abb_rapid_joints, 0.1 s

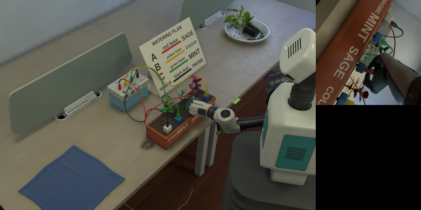R joints -30 29 108 -73 -39 22, 359 -439 134, 38 -91 -16, 92 38 0, 1, tips 18 34 106, 19 56 109, 7 44 64, -10 41 57, -21 41 51. Torso joints 353. Base. Camera 248 863 1296, 16 -72 -68, -98 -21 0
MoveAbsJ [-29.8,29.3,107.7,-72.6,-39.3,22.0], vmax, fine, tool0;
g_MoveTo 0.8;
Set_thumb [18.2,34.1,105.8];
Set_index [18.6,56.2,108.5];
Set_middle [6.7,43.6,64.0];
Set_ring [-9.7,41.1,57.1];
Set_little [-21.4,40.6,51.4];
Set_torso [352.9];
Set_base [0.0,0.0,0.0];

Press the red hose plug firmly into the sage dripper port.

MoveAbsJ [-30.3,29.5,106.1,-74.6,-39.2,24.9], vmax, fine, tool0;
g_MoveTo 0.0;
Set_thumb [19.6,52.1,93.6];
Set_index [23.8,33.0,92.1];
Set_middle [6.7,44.4,63.5];
Set_ring [-10.6,41.7,56.7];
Set_little [-21.2,40.8,51.0];
Set_base [0.1,0.0,0.0];
